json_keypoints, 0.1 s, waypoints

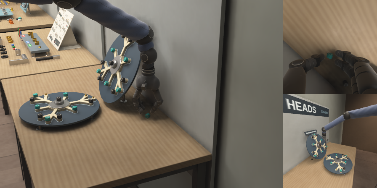R 737 -801 53, 0 4 -100, -31 95 4, 30, tips 0 -27 177, 15 25 178, -15 26 178. Base. Camera -594 -1781 822, 73 56 -39, 60 -80 -2
{"arm": {"points": [736.7, -806.0, 172.7, 744.6, -824.6, 51.9, 729.0, -777.3, 53.8], "thumb": [0.0, -26.8, 176.8], "index": [15.2, 25.4, 178.2], "middle": [-15.2, 25.8, 178.2]}, "base": [0.0, 0.0, 0.000]}

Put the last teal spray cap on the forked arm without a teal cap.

{"arm": {"points": [736.6, -806.3, 153.5, 746.4, -823.3, 32.5, 727.1, -777.4, 34.8], "thumb": [0.0, -26.9, 176.8], "index": [15.2, 25.5, 178.1], "middle": [-15.2, 26.1, 178.5]}}
